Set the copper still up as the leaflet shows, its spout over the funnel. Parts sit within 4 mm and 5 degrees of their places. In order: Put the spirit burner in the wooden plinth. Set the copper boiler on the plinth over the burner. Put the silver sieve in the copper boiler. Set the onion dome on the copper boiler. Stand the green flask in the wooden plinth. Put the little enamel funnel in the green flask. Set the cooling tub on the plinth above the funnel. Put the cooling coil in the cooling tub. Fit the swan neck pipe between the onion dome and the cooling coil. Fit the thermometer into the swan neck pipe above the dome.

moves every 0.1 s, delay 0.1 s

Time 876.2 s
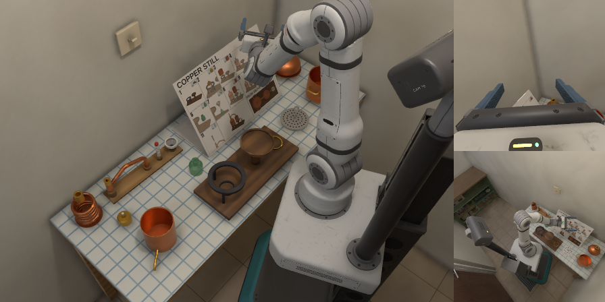C553 R531711537512507599599511487110e559631435

hold
B500500497
B500500488
B500500474
R501500500 B500500457
R501500501 B500500442
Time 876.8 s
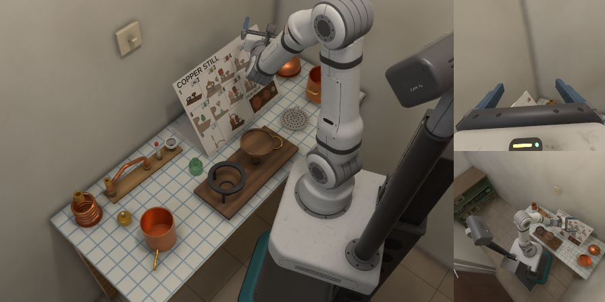C553 R534710538514507599598511486110e559631436

B500500427
R501500501 B500499414
B500499402
R501500500 B500499393
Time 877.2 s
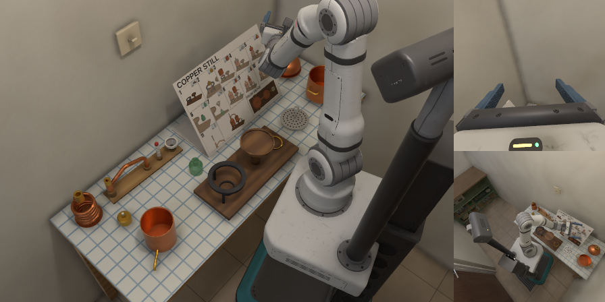C553 R554710544529508596595511471110e562631439

R501500500 B500498388
R501500500500501500500 B500498387
B501497387
B501496391
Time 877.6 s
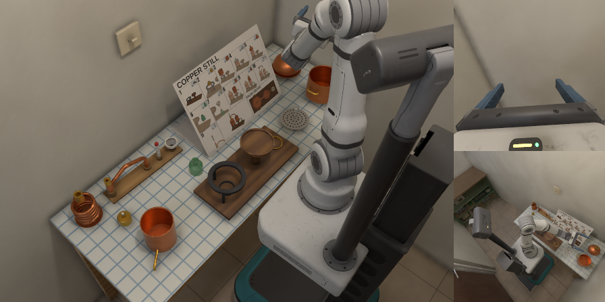C553 R583710547550507586586511450110e568631443

B499498397
B499496408
B501494423
R500503504 B499495438
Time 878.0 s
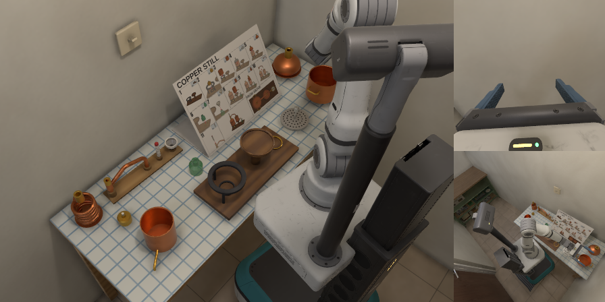C553 R611710545567507574573511433110e574631446

R498499498 B498495451
R498499499500499500500 B499493469
B496494480
B487494487
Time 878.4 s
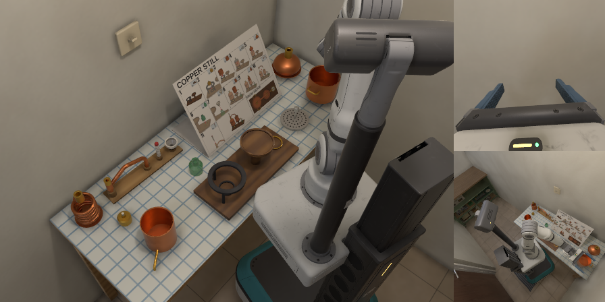C553 R622711543572508569568511427110e577631447

R499498497 B476494489
R501499498 B466495488
B458496485
B454497485
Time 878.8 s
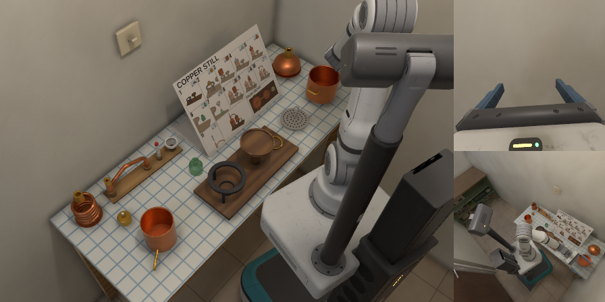C553 R627711533572508569569511428110e582631439

B454497485
B456498485
B461498485
B469498485
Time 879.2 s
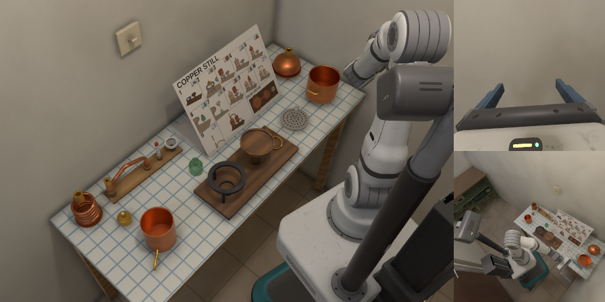C553 R637710516572508569569511428110e593631422

B480498485
hold
hold
hold
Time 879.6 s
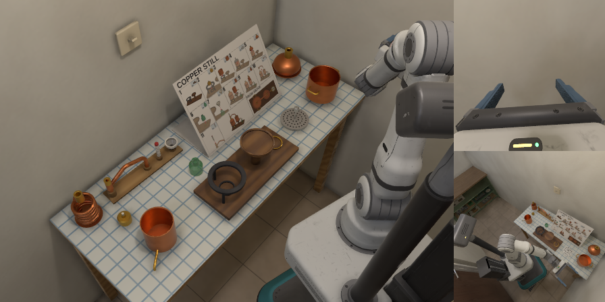C553 R643710510572508568568511427110e598631414

hold
hold
hold
hold
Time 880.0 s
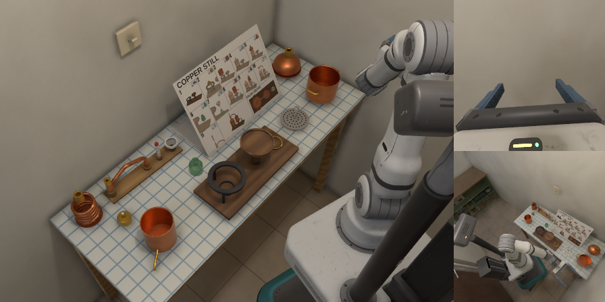C553 R644710510573508568567511427110e599631415

hold
R498499499500500500460 B500500500
R488498495500500500460
R475497490500500501460
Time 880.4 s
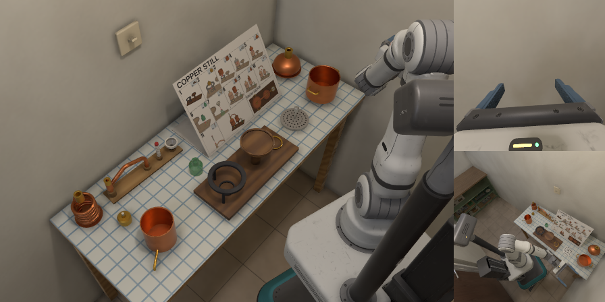C553 R643710509573508568567511427103e599631414

R464499485499501502467
R457502483498501503500
R453506482497502505500
R451509480497502506500
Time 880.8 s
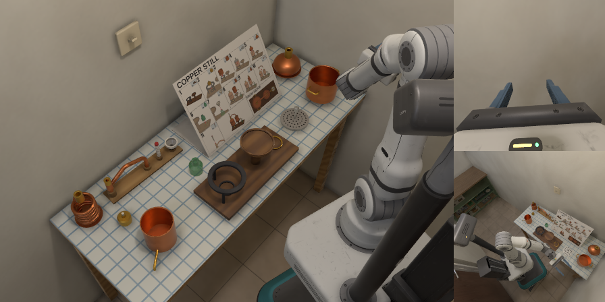C553 R627711503573511567566512426067e595630409

R450511480497502507500
R451512480497503507500
R451512480496503508500
R450513480496503509500
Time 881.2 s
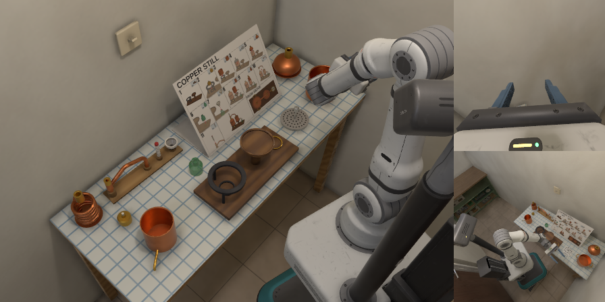C553 R606715494574521563562515423065e591630406

R450514480496503509500
R451515480495503509500
R450515481495503510500
R450515480495504510500
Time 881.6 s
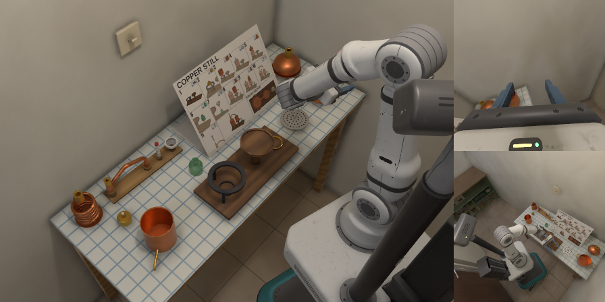C553 R585721486573535559556517419065e585630407

R450516480495504510500
R450517480495504511500
R450517480495504511500
R450517480495504511500
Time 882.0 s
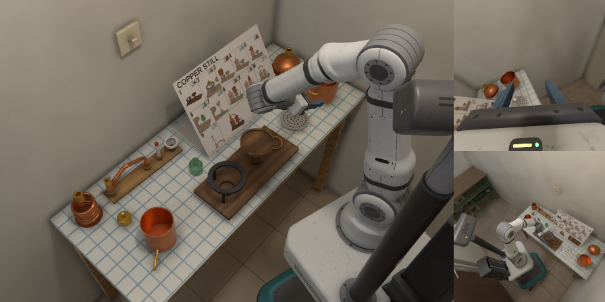C553 R564727477570549552549520415065e577632408

R450517480494504512500
R450518480494504512500
R450518480495504512500
R449518480495504512500
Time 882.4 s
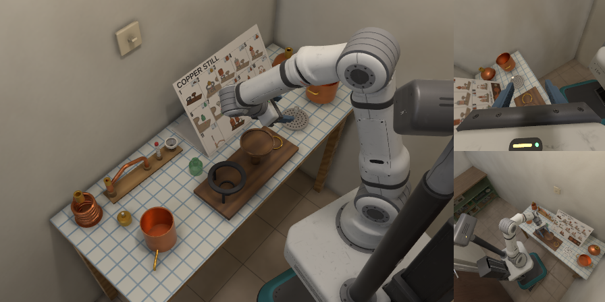C553 R545734469565562544542520411065e568635410

R449518480494504512500
R449518480494504512500
R449519480494504512500
R449519481495504512500
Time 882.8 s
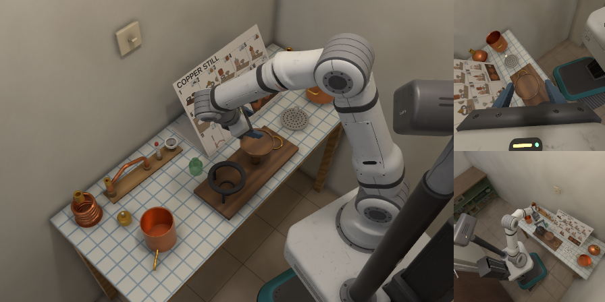C553 R521742459554576534532519407065e558639410

R449519481495505512500
R449519480494504512500
R449520480494504512500
R450520480495504511500
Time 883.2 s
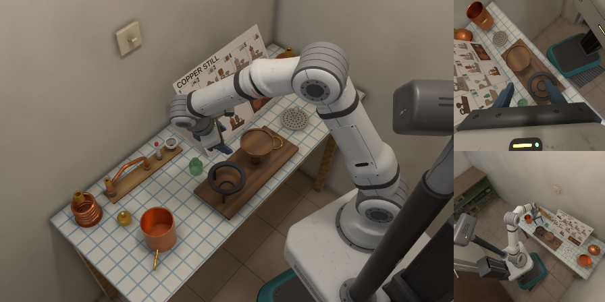C553 R500750450543587525524516404065e548644411

R450520481495504511500
R449520481495504511500
R449521481495504511500
R450522481495504511500
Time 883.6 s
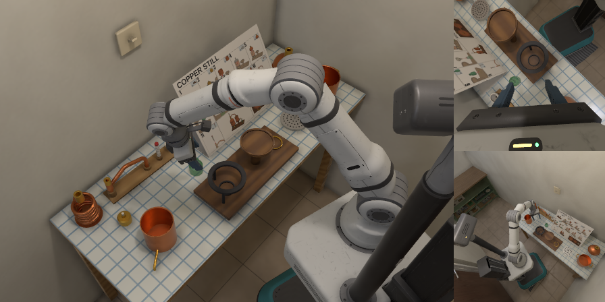C553 R481757443532593517517513402065e537651411

R450522482495504510500
R450521482496503510500
R451523482496503510500
R451524482496503509500
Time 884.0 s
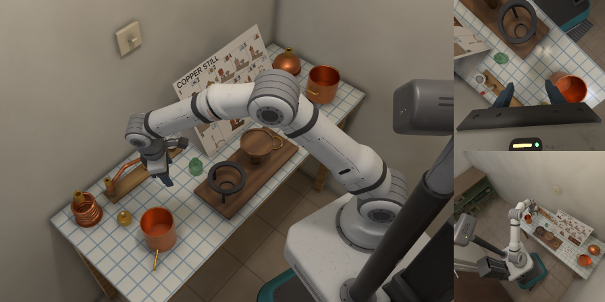C553 R458767433518598509510507401065e526661410

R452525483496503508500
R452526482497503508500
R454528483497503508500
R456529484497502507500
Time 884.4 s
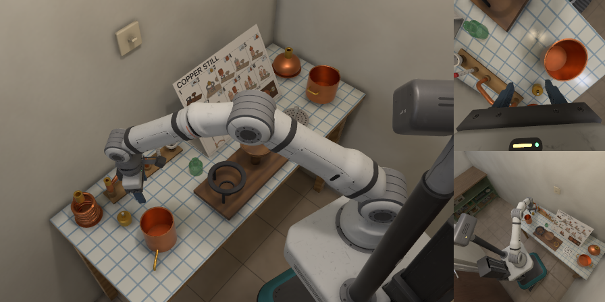C553 R440777426509600504506503400065e516674408

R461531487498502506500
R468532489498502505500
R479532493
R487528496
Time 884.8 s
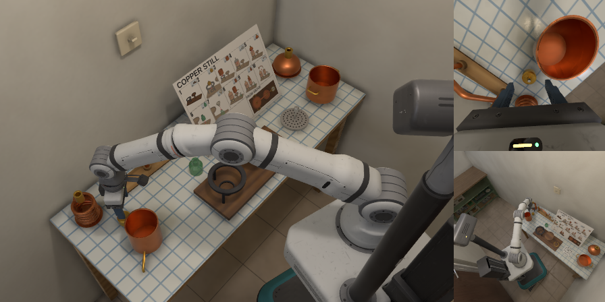C553 R423791419500600500502500400065e506690407

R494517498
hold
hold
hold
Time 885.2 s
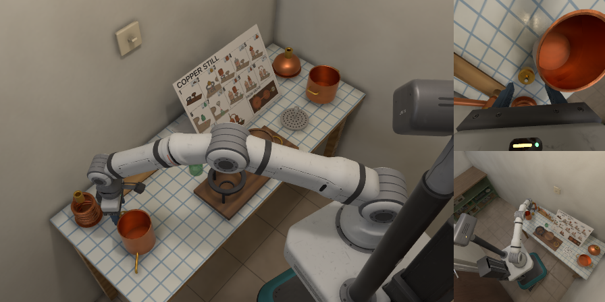C553 R420797418500600499502499400065e503698406

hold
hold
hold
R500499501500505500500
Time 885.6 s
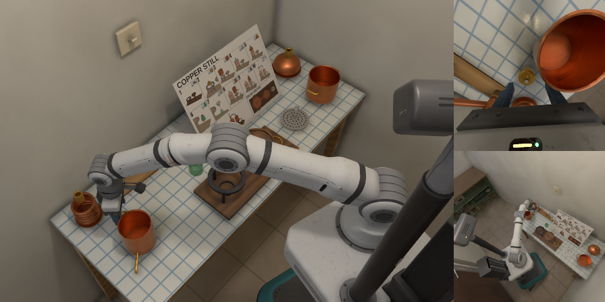C553 R420797419500600500502500400065e503698407

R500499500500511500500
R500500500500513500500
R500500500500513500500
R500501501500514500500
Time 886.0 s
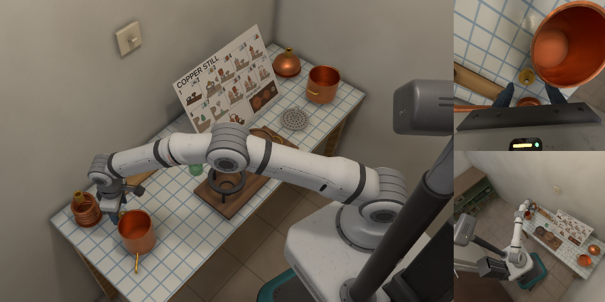C553 R420797419500600500490500401065e503698407

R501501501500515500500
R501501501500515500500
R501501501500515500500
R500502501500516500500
